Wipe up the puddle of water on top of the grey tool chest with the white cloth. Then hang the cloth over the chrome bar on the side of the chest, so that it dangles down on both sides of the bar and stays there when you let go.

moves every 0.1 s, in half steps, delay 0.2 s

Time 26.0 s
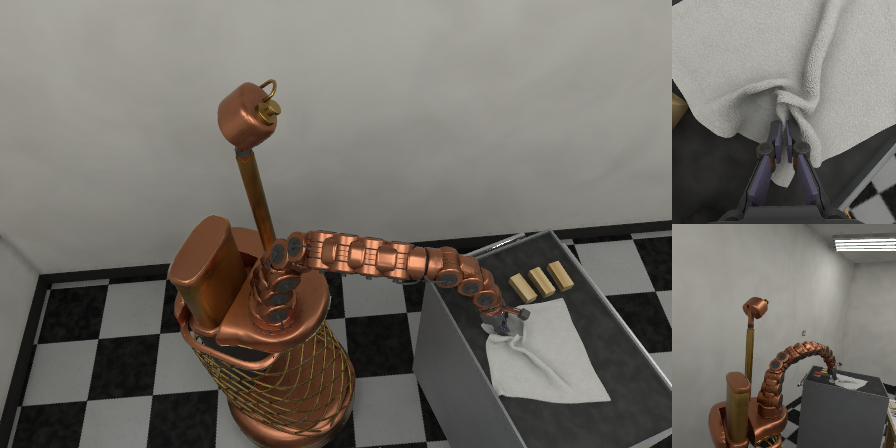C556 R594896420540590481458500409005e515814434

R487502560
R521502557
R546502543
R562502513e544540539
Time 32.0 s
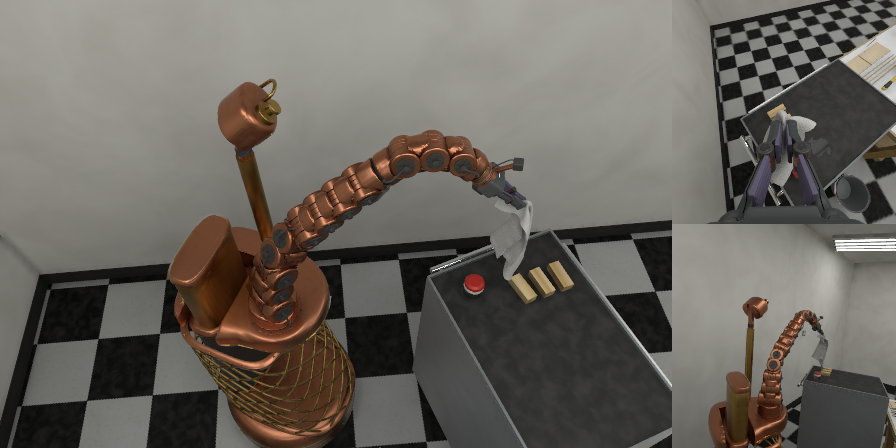C556 R597798466574565484479500402005e495779470

hold
hold
hold
hold
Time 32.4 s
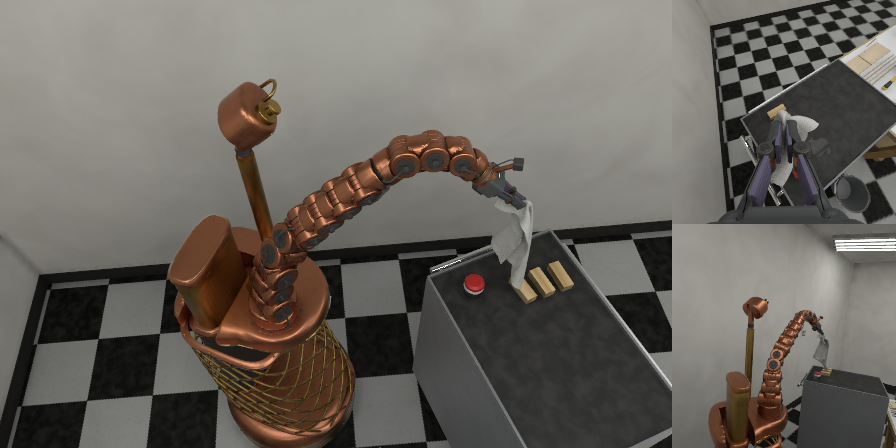C556 R597798466574565484479500402005e495779470

hold
hold
hold
hold
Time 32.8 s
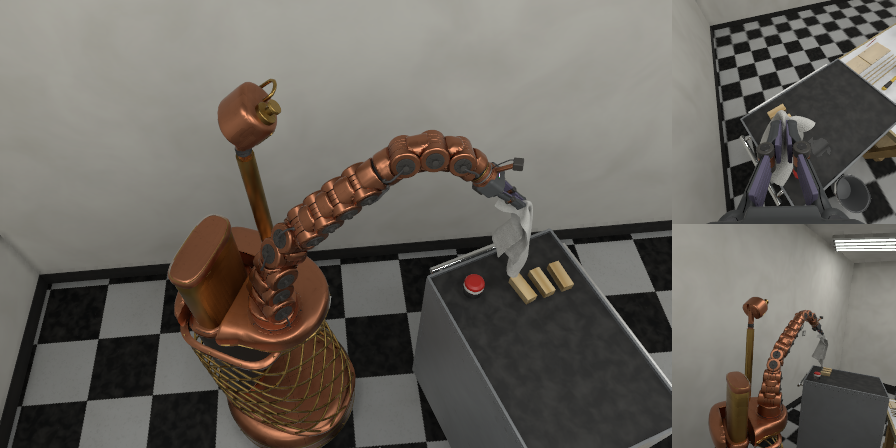C556 R597798466574565484479500402005e495779470

hold
hold
hold
hold
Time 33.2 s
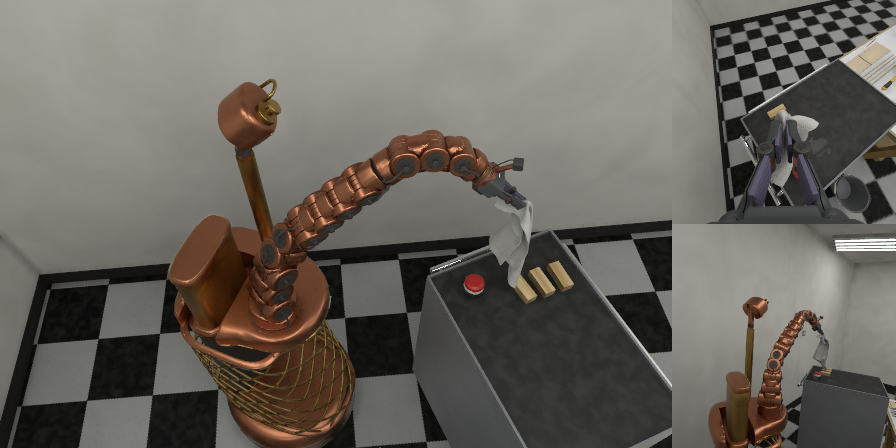C556 R597798466574565484479500402005e495779470

hold
hold
hold
hold
